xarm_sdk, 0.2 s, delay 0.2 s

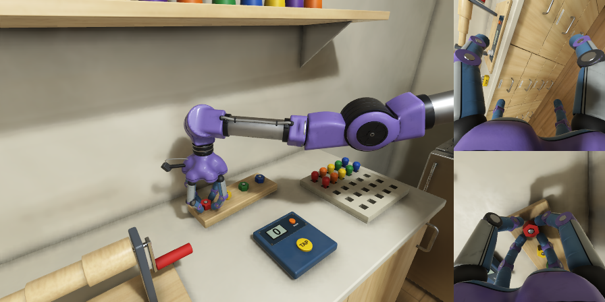R 777 -439 52, 2 0 -100, -55 -84 -1, 41, tips 0 -29 179, 31 -3 179, 7 31 178, -26 4 177. L 694 356 39, 34 -78 -52, -94 -26 -22, 195, tips 0 110 179, 110 0 179, 0 -110 179, -110 0 179. Camera 685 167 519, 3 -90 -43, -100 -1 -4
right.set_servo_cartesian([776.8, -439.3, 51.7, -179.4, -1.3, -33.1])
right.set_gripper_position(176)
right.move_thumb(0.0, -29.5, 178.6)
right.move_index(31.5, -2.8, 178.5)
right.move_middle(6.5, 30.6, 177.6)
right.move_ring(-26.4, 3.6, 177.4)
left.set_servo_cartesian([693.7, 356.1, 39.5, -157.4, -55.5, -93.3])
left.set_gripper_position(850)
left.move_thumb(0.0, 109.8, 178.8)
left.move_index(109.9, 0.0, 178.8)
left.move_middle(0.0, -109.9, 178.8)
left.move_ring(-109.9, 0.0, 178.8)

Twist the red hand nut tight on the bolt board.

right.set_servo_cartesian([791.8, -444.5, 52.9, -176.5, -5.2, -49.2])
right.set_gripper_position(198)
right.move_thumb(0.0, -32.5, 178.8)
right.move_index(32.5, -0.3, 178.4)
right.move_middle(0.5, 32.2, 178.6)
right.move_ring(-31.9, -0.2, 178.8)
